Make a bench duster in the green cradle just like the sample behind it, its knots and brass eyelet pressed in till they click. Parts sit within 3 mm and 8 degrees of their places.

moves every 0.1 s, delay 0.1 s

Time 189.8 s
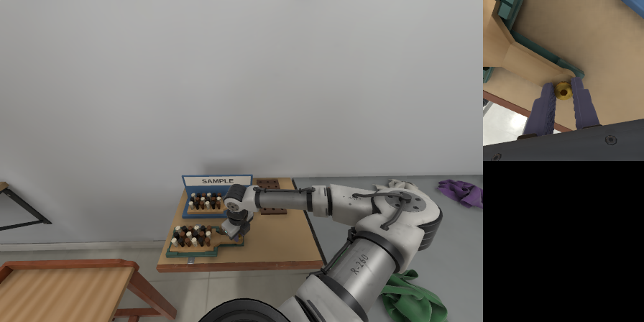C537 R492652329500600500569500573020e571565295

hold
R500502500
hold
hold
R500501500
R500500500500500500510
R500500500500500500507
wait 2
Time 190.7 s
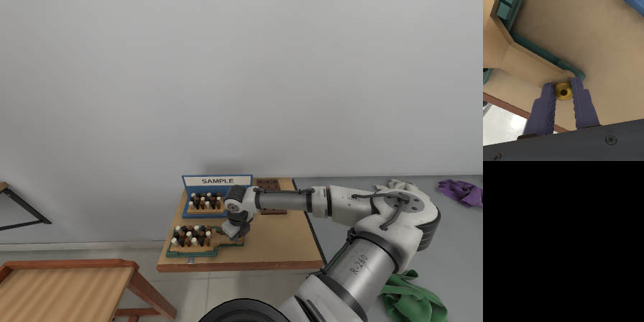C537 R492653329500600500569500573020e571566295

hold
hold
R500499500
R500494500
R500490500
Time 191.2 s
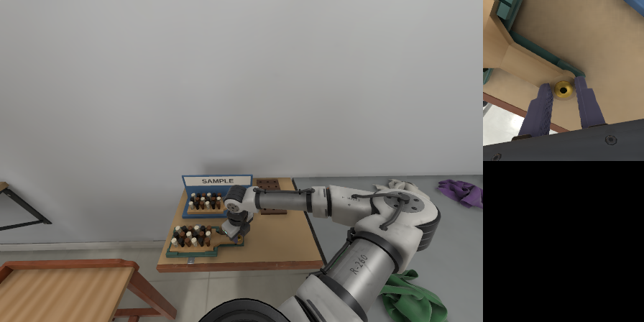C537 R492653329500600500569500572027e571566295

R500493500
R500498500
hold
R500500500500500500473
hold
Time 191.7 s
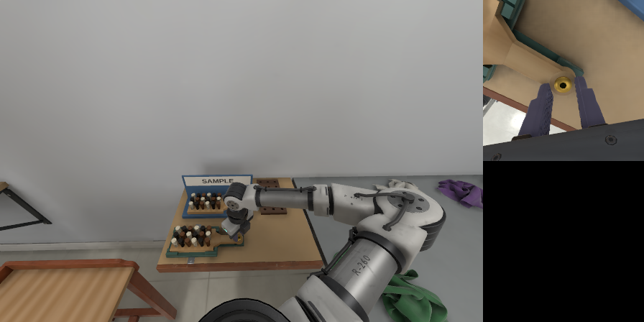C537 R492650329500600500569500572027e571565294

hold
hold
hold
hold
hold
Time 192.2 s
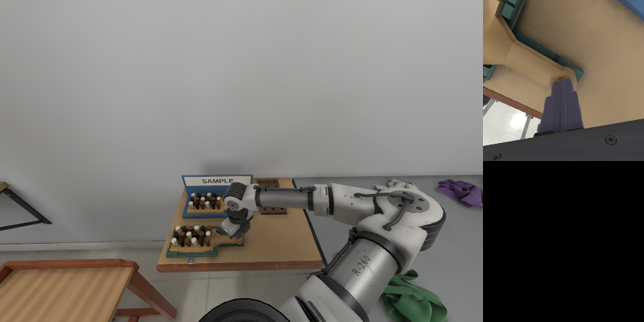C537 R492650329500600500569500572000e571565294

hold
R500502500e499498501
R500507500e499500502
R500509501
R500508501
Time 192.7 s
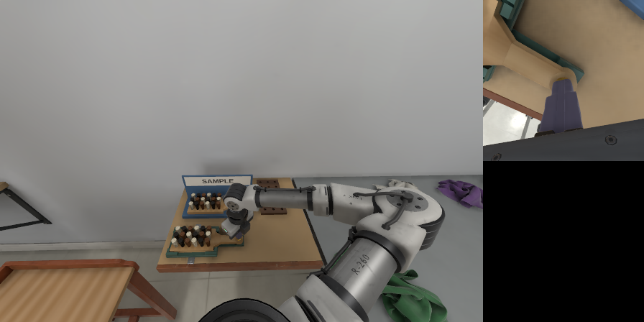C537 R492651329500600500569500572000e571565295

R501509501
R501511501
R500511501
hold
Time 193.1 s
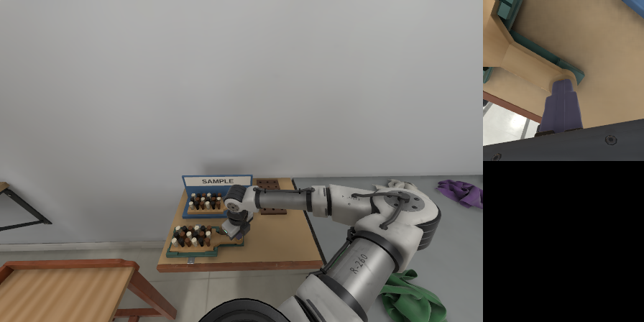C537 R492652329500600501569500573000e571566295

hold
R500497501
R500482500500500500540
R500464500500500500540e500479492
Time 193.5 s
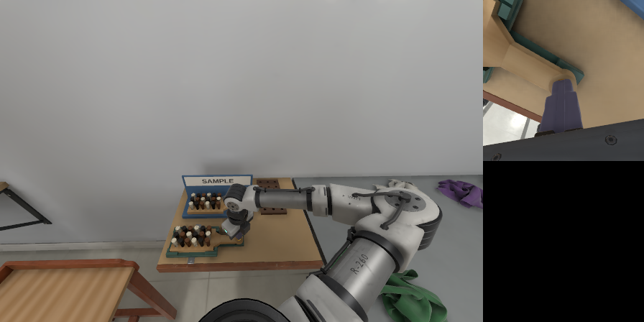C537 R492651329500600500569500572000e571565294

R500452499500500500540e502474488
R500447499500500500540e501472486
R499447499500500501540e500475486
R499453499499500500540e500479489
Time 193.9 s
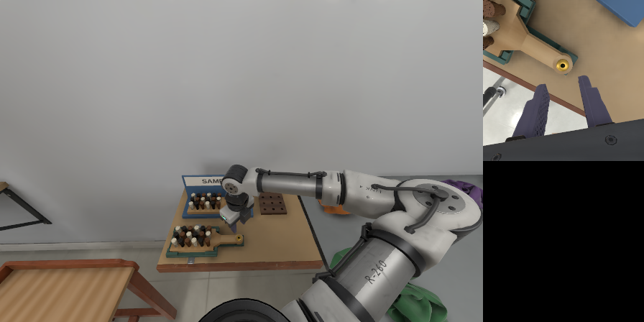C537 R492630329500600501569499573042e571555290

R500463499499500500540e500492494
R500479500500500500540e501501498
R500493501500500500532
hold
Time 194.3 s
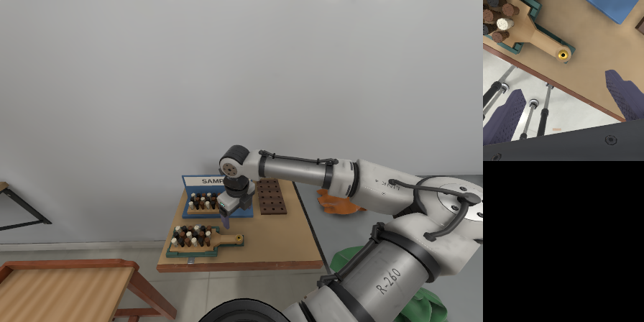C537 R492617329500600501569500573092e571550287

hold
hold
hold
hold
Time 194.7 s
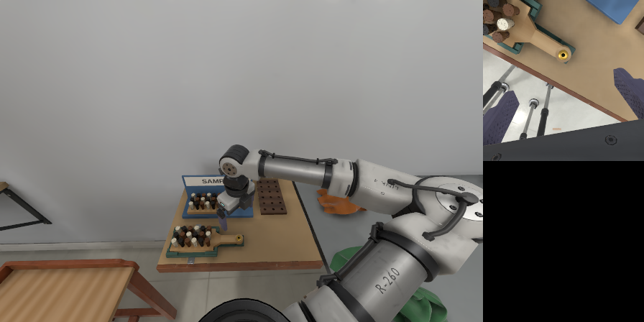C537 R492617329500600500569500573110e571551287

hold
hold
hold
hold
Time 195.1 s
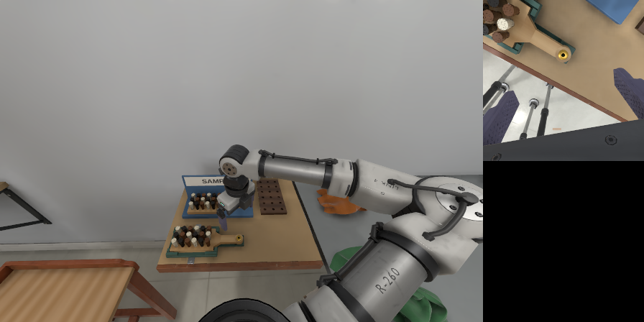C537 R492617329500600500569500573110e571551287

done
